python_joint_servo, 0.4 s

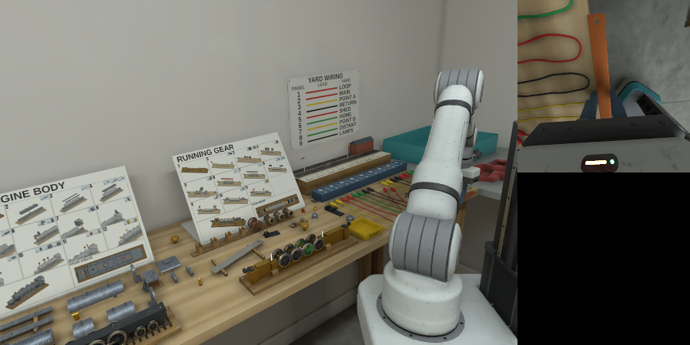R joints 119 46 80 0 54 23, -249 -554 873, 0 0 -100, -61 79 0, 23. Torso joints 466. Base. Camera 289 590 1403, 13 -94 -33, -99 -11 -9
arm.servo_j([2.079, 0.804, 1.402, 0.000, 0.937, 0.409])
arm.gripper.move(0.023)
torso.move(0.466)
base.move(0.000, 0.000, 0.000)

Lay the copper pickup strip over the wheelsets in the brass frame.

arm.servo_j([2.078, 0.760, 1.386, 0.000, 0.996, 0.410])
arm.gripper.move(0.000)
